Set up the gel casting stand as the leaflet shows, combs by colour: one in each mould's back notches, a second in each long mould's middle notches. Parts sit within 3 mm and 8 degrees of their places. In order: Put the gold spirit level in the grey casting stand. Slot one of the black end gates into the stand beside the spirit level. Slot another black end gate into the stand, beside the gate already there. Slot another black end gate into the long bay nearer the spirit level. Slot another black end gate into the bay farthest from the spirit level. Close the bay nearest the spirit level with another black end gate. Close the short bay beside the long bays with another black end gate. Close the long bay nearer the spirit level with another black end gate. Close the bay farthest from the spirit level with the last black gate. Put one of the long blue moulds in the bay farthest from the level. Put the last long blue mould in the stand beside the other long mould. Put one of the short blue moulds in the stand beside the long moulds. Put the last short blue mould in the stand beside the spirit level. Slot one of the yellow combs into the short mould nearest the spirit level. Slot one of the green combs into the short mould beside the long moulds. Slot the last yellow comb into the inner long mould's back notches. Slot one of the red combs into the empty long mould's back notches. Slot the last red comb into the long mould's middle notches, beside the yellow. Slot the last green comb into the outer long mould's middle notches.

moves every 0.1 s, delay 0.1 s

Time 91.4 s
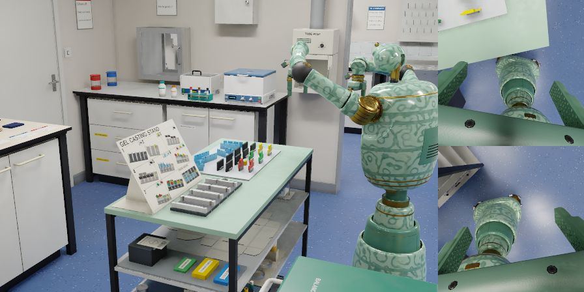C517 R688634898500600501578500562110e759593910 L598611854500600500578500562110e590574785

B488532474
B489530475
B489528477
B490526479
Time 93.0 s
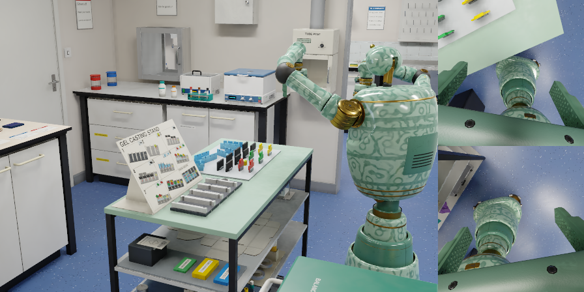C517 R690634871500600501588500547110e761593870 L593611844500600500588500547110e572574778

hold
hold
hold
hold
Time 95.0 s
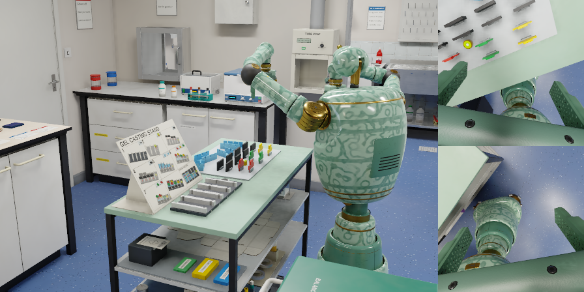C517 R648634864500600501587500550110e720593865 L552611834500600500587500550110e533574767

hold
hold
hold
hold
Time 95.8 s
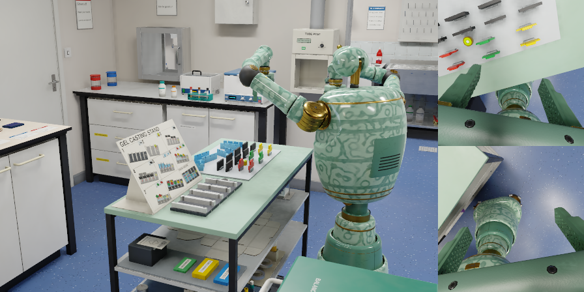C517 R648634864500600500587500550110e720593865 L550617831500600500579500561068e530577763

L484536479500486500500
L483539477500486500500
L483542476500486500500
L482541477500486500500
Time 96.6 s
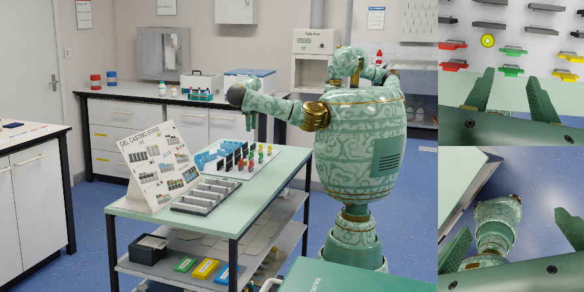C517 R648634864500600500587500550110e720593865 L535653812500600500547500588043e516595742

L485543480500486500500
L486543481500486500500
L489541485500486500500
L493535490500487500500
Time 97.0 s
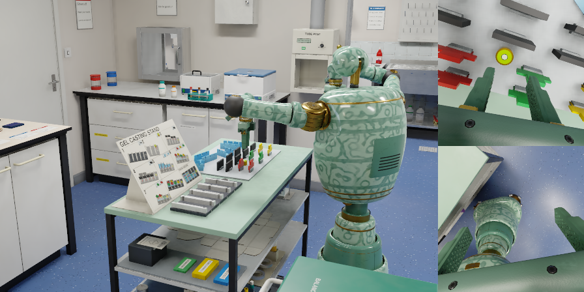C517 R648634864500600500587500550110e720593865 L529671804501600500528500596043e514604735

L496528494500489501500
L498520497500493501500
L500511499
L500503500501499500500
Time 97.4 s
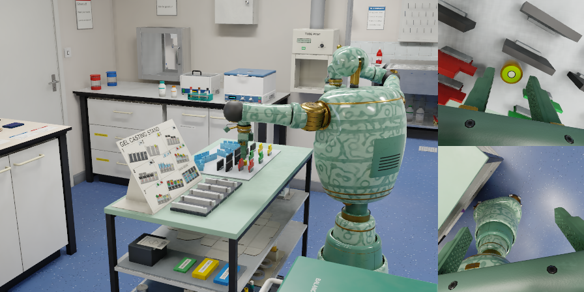C517 R648634864500600501587500550110e720593865 L528680803500600499517501599043e514608734

hold
L500499499
hold
L502502500
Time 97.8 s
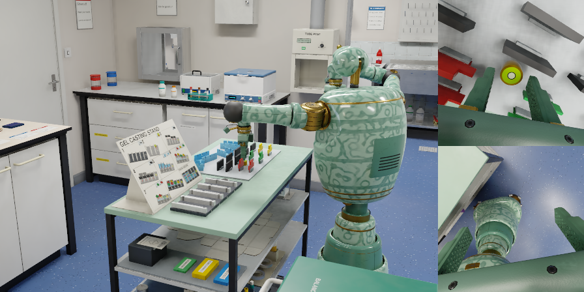C517 R648634864500600501587500550110e720593865 L528680803500600500517500599043e514608734

L503505500
L502509500
L501511500
L500509500
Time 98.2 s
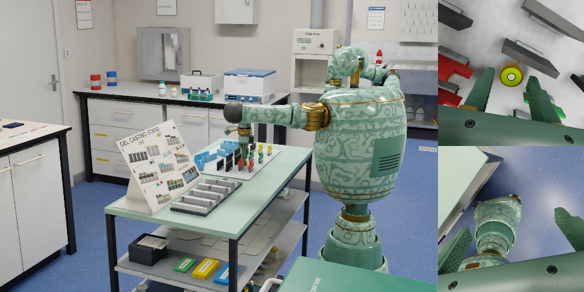C517 R648634864500600501587500550110e720593865 L529684803500600500517500599043e514609735

L500506499
L500503499
hold
hold
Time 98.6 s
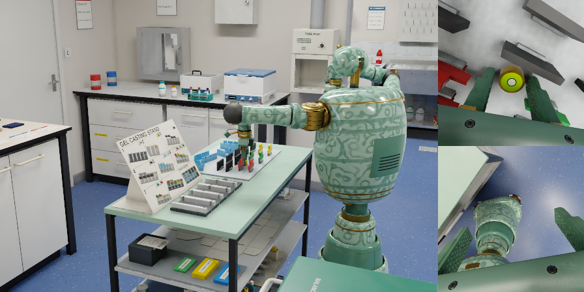C517 R648634864500600501587500550110e720593865 L529686803500600500517500599043e514610735

L500499500499500500484
hold
L501500500500500500500
hold
hold
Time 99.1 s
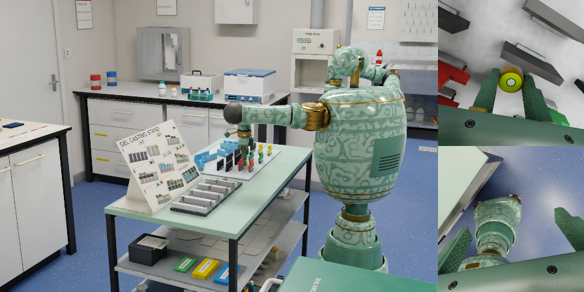C517 R648634864500600501587500550110e720593865 L529686803500600500517500599031e514610735

L500500500500500500496
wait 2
L500491500
L500481499
L500470497500503500500
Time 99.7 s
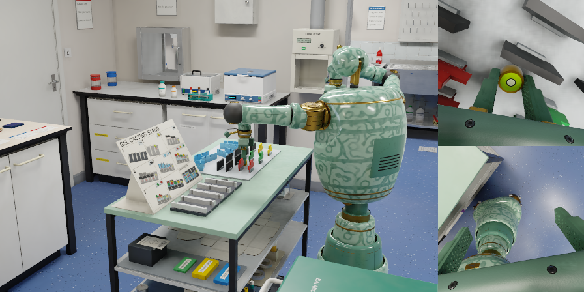C517 R648634864500600500587500550110e720593865 L529683803500600500517500599031e514609735

L498465493500507500500
L496469489500513500500
L494477485500517500500
L493486481499519500500
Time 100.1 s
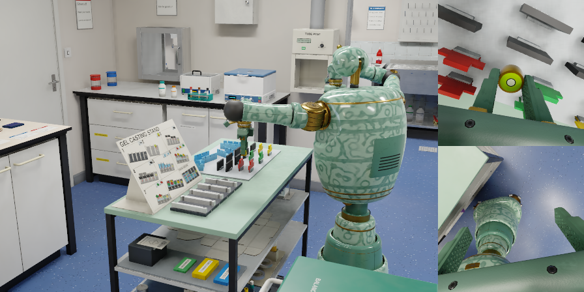C517 R648634864500600500587500550110e720593865 L527671799500600500530500595031e514606728

L492490478499519500500
L491495477499519500500
L491497476500519500500
L491499476500519500500
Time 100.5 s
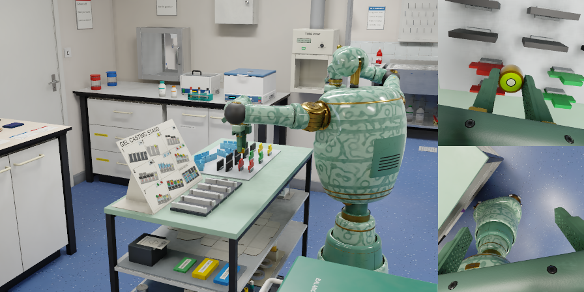C517 R648634864500600500587500550110e720593865 L524667790500600500556500583031e516608717

L491499476500519500500
L491500476499519500500
L490500476499519500500
L491499477500519500500
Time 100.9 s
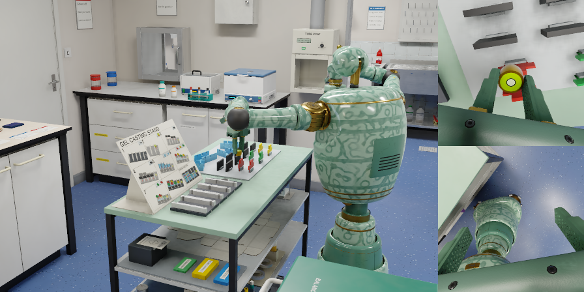C517 R648634864500600500587500550110e720593865 L520667780500600500577500564031e518611707

L491499476500519500500
L491500476500519500500
L491500477500519500500
L491500476500519501500
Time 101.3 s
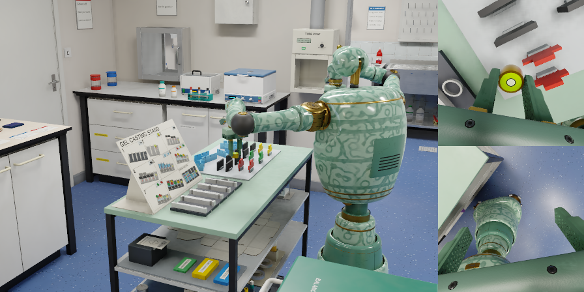C517 R648634864500600500587500550110e720593865 L516667770501600500592499540031e523614697

L491499476499519501500
L491499476499519500500
L491500477500519500500e513510483
L491500477500519500500e513512482
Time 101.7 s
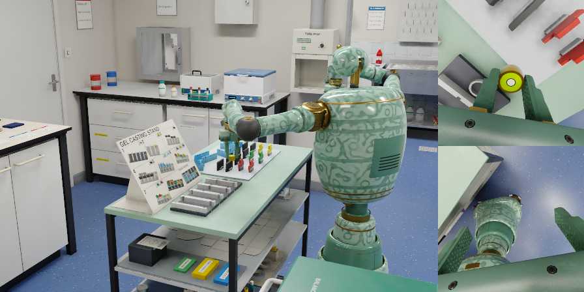C517 R648634864500600500587500550110e720593865 L512667760500600500599500512031e528617689

L491500477500519500500
L491501476499519500500
L491502477499519501500
L491505478500519501500
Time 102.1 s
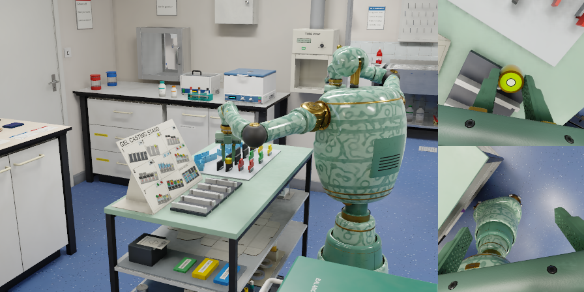C517 R648634864500600500587500550110e720593865 L508667750500600500599499483031e533621682

L492509478500518500500e513512488
L493516481500514500500e511514492
L494520486500509500500e510514493
L497518492500505500500
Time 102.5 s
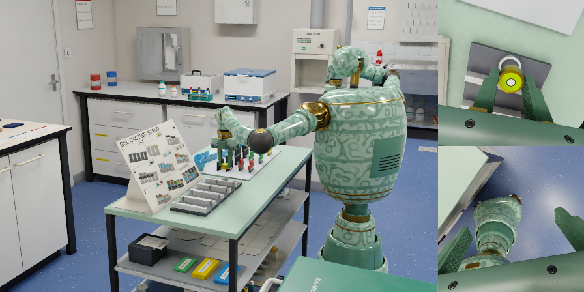C517 R648634864500600501587500550110e720593865 L504673742501600500592499461031e538627678

L499514496
L500507499500500501500
hold
hold
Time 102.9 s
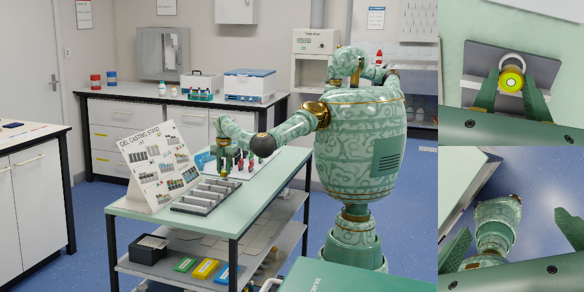C517 R648634864500600500587500550110e720593865 L504678740500600500591500458031e539628677

hold
hold
L501500500
L502502500
L502503500
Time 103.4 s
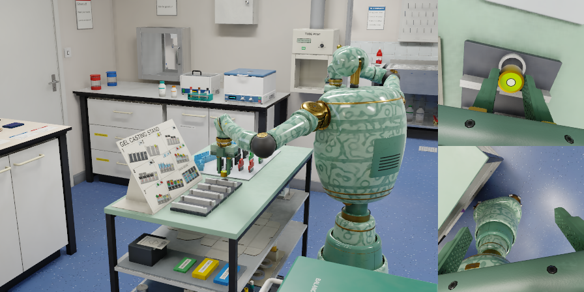C517 R648634864500600501587500550110e720593865 L504678740500600500591500458031e539628677

L501504500
L501504500
L500504500500499500500
L500505500
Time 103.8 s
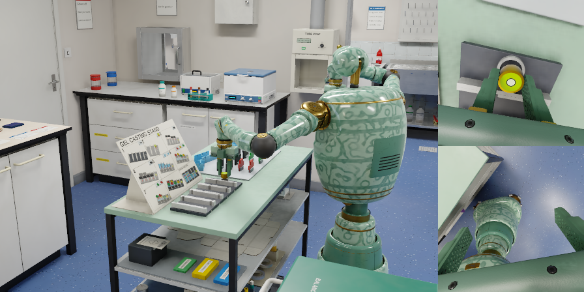C517 R648634864500600501587500550110e720593865 L504680740500600500591500459031e539628677

L500505500
L500505500
L500504500
L501505500
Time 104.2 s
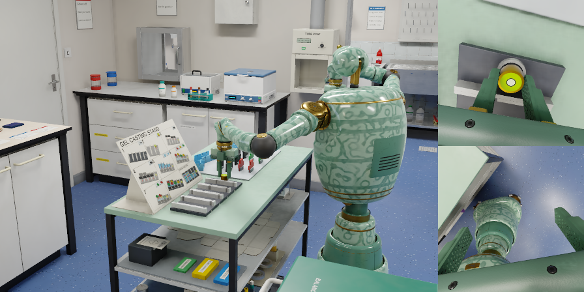C517 R648634864500600501587500550110e720593865 L504683740500600500591500459031e539628677

L501505500
L500504499
hold
hold
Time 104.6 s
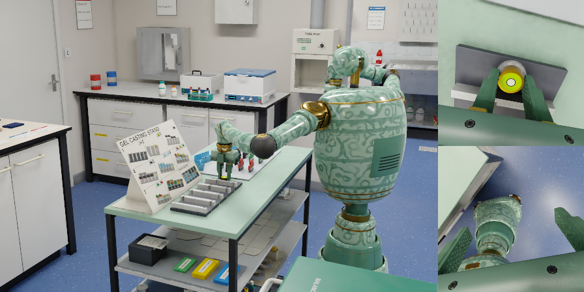C517 R648634864500600501587500550110e720593865 L504684740500600500591500459031e539629677

hold
L500499500500500500515
hold
hold
L501500500
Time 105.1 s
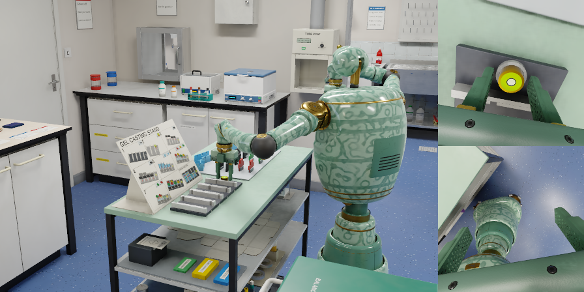C517 R648634864500600501587500550110e720593865 L504684740500600500591500459046e539629677

hold
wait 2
L500492500e500501500
L500483501e499498500
L501474507e493492505
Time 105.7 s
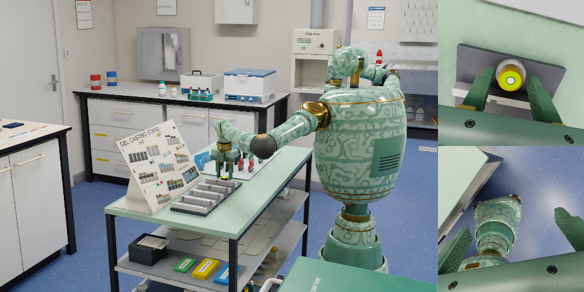C517 R648634864500600501587500550110e720593865 L504681741500600500591500459046e539629677

L503470515e487487510
L504475527e480483517
L505483538499500500484e474482526
L506492545
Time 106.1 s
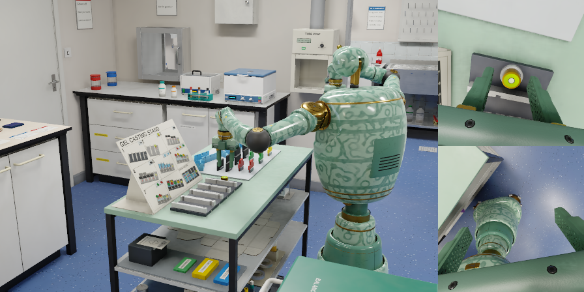C517 R648634864500600501587500550110e720593865 L506671751500600499591500459038e531622685

L507497546
L507500546
L507500546
L506503541
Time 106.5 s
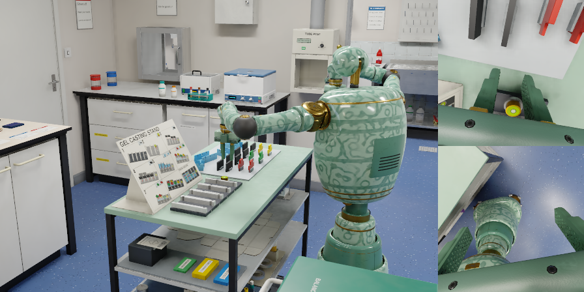C517 R648634864500600501587500550110e720593865 L509670771500600498591499459030e521613701

L505506535
L503509522
L502511512
L500508504
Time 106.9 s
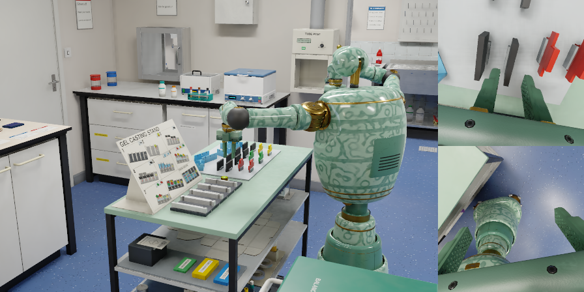C517 R648634864500600501587500550110e720593865 L510674782500600498591499459030e517610711

hold
L500500500501500500500
L501499500
hold
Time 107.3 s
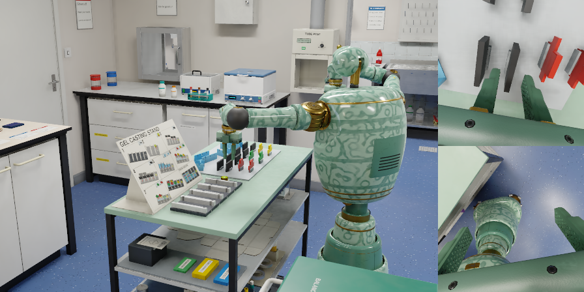C517 R648634864500600501587500550110e720593865 L510675782500600499591500459030e517610711

L501503500
L501507501501500500500
L500513501
L500516500
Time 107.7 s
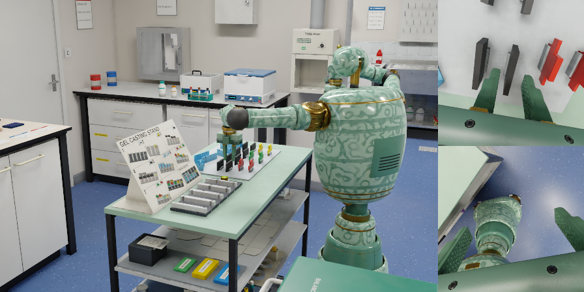C517 R648634864500600501587500550110e720593865 L510678783500600500591500459030e517610712

L500513499
L500507499
hold
hold
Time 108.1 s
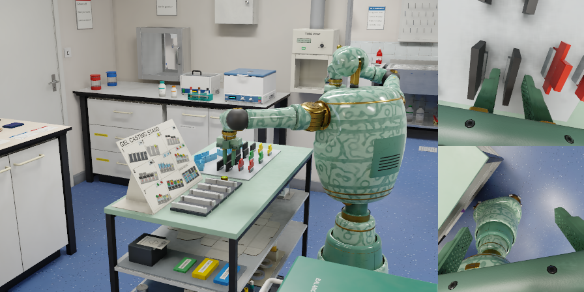C517 R648634864500600501587500550110e720593865 L510682782500600500591500459030e517611712

L501500500500500500470
hold
hold
L500499499
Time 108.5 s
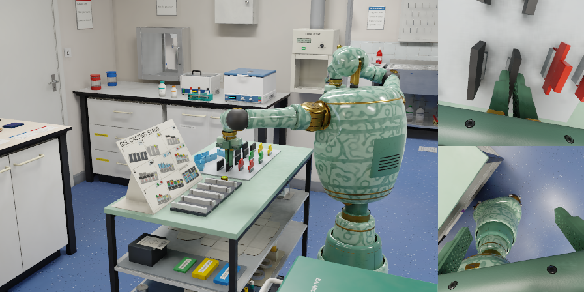C517 R648634864500600501587500550110e720593865 L510682783500600500591500459007e517611712

hold
hold
hold
L500491500
L499481497
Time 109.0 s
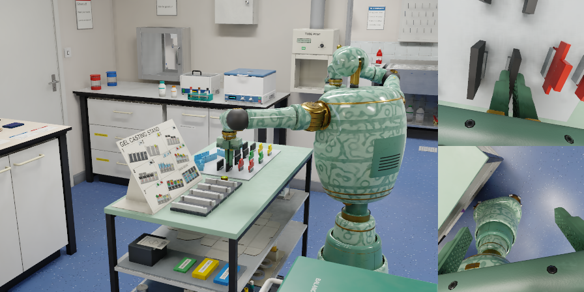C517 R648634864500600501587500550110e720593865 L510681782500600500591500459007e517611712

L497473488
L494472477
L490480464
L486489454
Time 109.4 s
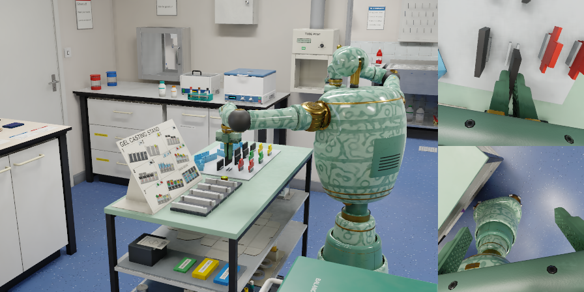C517 R648634864500600500587500550110e720593865 L508671776500600501591501459007e520613702

L485496448e523521460
L485499448
L485500449
L485500447
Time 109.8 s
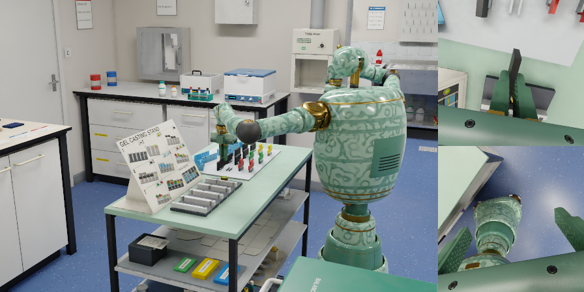C517 R648634864500600500587500550110e720593865 L502669755500600501591500459007e530621686

L485501447e525518475
L485502449e523518480
L487504458
L490507466
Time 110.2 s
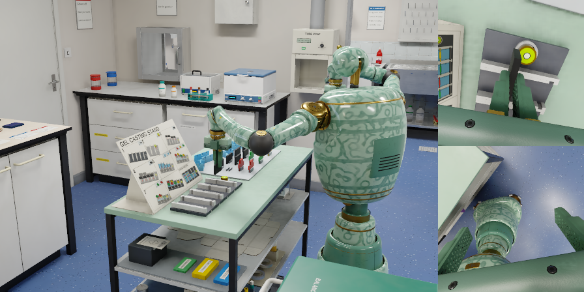C517 R648634864500600500587500550110e720593865 L496669733500600501591500459007e540628676

L494509479
L498510490
L499507497
hold
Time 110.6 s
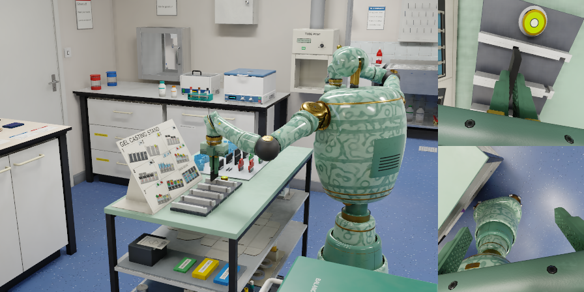C517 R648634864500600501587500550110e720593865 L493673726500600500591500459007e543630675

hold
hold
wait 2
L501501499500501500500
L501504499
